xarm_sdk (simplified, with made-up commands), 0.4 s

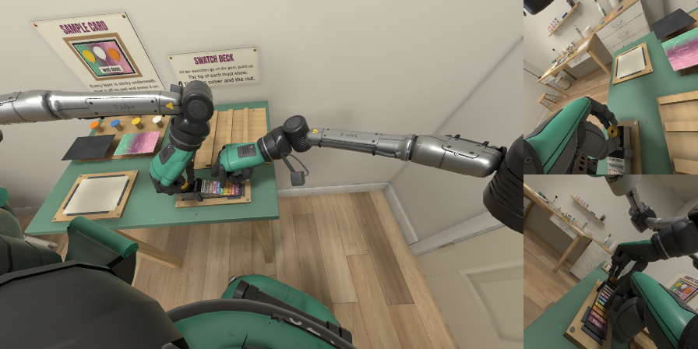R 333 242 835, -27 43 -86, -47 72 51, 0, tips 21 44 80, 17 50 125, 6 44 74, -10 40 66, -22 39 60. L 288 326 861, 0 1 -100, 80 -60 0, 18, tips 14 -30 124, 24 -63 125, 6 -64 125, -10 -43 56, -22 -41 51. Base. Head 23 47. Camera 144 31 1244, 50 27 -82, 38 -92 -7
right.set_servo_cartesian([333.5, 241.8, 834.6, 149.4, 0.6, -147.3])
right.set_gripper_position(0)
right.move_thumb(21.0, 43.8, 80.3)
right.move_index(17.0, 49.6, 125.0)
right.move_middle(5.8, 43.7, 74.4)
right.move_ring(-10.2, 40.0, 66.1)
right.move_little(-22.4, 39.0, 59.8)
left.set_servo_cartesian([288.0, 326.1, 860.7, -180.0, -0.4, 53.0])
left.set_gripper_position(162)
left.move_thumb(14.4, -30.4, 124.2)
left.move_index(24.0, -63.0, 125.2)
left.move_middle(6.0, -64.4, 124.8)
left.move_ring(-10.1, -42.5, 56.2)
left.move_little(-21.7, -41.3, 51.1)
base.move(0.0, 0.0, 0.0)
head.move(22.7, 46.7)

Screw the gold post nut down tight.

right.set_servo_cartesian([332.0, 243.3, 831.2, 149.5, 0.6, -147.2])
right.move_thumb(20.9, 43.7, 80.6)
right.move_index(15.8, 56.9, 126.1)
right.move_middle(5.8, 43.7, 74.3)
right.move_ring(-10.4, 40.1, 65.8)
right.move_little(-22.7, 38.3, 59.2)
left.set_servo_cartesian([286.7, 326.3, 861.4, -180.3, 0.0, 81.6])
left.set_gripper_position(192)
left.move_thumb(13.9, -28.3, 124.4)
left.move_index(24.1, -65.2, 125.5)
left.move_middle(6.0, -66.1, 124.9)
left.move_ring(-10.5, -42.0, 55.9)
left.move_little(-21.3, -41.3, 50.9)
base.move(-0.1, -0.1, 0.0)
